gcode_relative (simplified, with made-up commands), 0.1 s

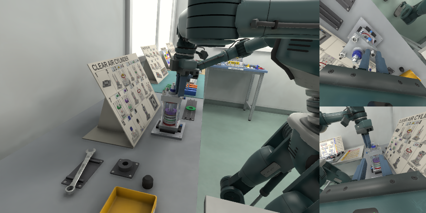R 424 -256 967, 12 99 -1, 99 -12 0, 34. L 420 -36 953, 2 0 -100, -46 89 0, 17. Base. Camera 376 608 1143, 16 -92 -37, -98 -20 7

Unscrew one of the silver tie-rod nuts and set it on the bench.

T2 G91 G1 X0.0 Y0.0 Z0.0 A0.0 B0.0 C0.0 S0.1
